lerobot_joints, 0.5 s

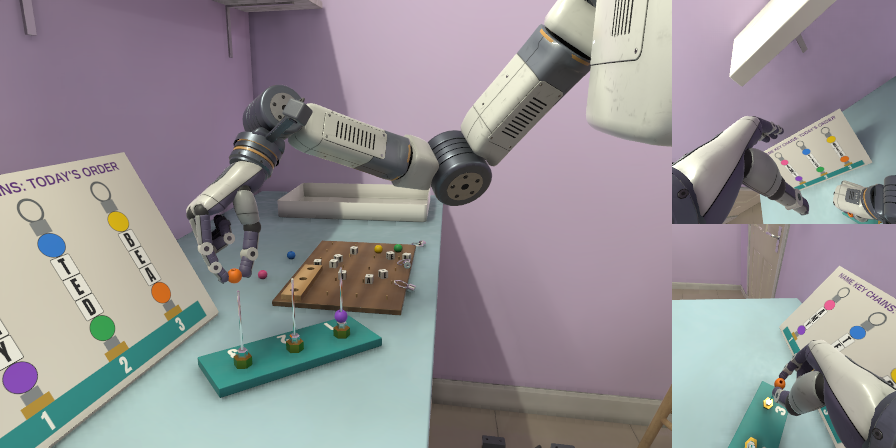R joints 34 16 -36 92 55 -75 0, 534 0 146, -24 25 -94, 71 71 0, 5, tips 16 34 124, 15 62 125, 7 45 62, -11 43 56, -22 42 51. L joints 101 10 -71 77 62 -97 61, 625 -19 495, 0 0 -100, -100 0 0, 96, tips 15 12 123, 21 -106 124, 4 -106 125, -13 -107 122, -28 -104 102. Torso joints 790. Camera 281 565 364, 21 -94 -26, -98 -21 -2
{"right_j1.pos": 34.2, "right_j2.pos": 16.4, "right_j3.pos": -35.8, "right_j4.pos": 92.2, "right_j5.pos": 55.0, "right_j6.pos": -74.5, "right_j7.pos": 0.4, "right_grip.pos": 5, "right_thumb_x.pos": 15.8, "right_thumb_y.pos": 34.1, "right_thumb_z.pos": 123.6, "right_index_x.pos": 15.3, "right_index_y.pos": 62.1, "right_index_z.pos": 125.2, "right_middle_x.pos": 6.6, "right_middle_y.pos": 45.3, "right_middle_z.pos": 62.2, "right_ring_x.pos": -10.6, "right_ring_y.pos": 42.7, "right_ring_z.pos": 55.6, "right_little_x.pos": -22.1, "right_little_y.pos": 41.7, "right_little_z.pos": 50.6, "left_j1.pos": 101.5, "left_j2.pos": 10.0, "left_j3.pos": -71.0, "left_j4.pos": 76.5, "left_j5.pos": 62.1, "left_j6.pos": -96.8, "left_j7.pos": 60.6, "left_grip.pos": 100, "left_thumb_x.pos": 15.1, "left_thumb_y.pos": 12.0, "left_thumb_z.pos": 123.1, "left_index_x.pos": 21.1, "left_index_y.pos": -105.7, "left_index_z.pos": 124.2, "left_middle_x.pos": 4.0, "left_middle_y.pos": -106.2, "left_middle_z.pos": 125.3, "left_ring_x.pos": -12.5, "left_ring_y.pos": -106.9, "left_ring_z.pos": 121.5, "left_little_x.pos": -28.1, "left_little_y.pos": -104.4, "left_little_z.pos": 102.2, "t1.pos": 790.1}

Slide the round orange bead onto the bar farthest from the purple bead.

{"right_j1.pos": 33.7, "right_j2.pos": 16.4, "right_j3.pos": -36.1, "right_j4.pos": 91.5, "right_j5.pos": 54.9, "right_j6.pos": -74.3, "right_j7.pos": 0.1, "right_grip.pos": 0, "right_thumb_x.pos": 17.3, "right_thumb_y.pos": 43.7, "right_thumb_z.pos": 120.7, "right_index_x.pos": 16.3, "right_index_y.pos": 51.2, "right_index_z.pos": 122.3, "right_middle_x.pos": 6.6, "right_middle_y.pos": 45.4, "right_middle_z.pos": 62.3, "right_ring_x.pos": -10.8, "right_ring_y.pos": 42.9, "right_ring_z.pos": 55.4, "right_little_x.pos": -21.6, "right_little_y.pos": 41.7, "right_little_z.pos": 50.5, "left_j1.pos": 101.5, "left_j2.pos": 10.0, "left_j3.pos": -71.0, "left_j4.pos": 76.5, "left_j5.pos": 62.1, "left_j6.pos": -96.8, "left_j7.pos": 60.6, "left_grip.pos": 100, "left_thumb_x.pos": 15.1, "left_thumb_y.pos": 12.0, "left_thumb_z.pos": 123.1, "left_index_x.pos": 21.1, "left_index_y.pos": -105.7, "left_index_z.pos": 124.2, "left_middle_x.pos": 4.0, "left_middle_y.pos": -106.2, "left_middle_z.pos": 125.3, "left_ring_x.pos": -12.5, "left_ring_y.pos": -106.9, "left_ring_z.pos": 121.5, "left_little_x.pos": -28.1, "left_little_y.pos": -104.4, "left_little_z.pos": 102.2, "t1.pos": 790.1}
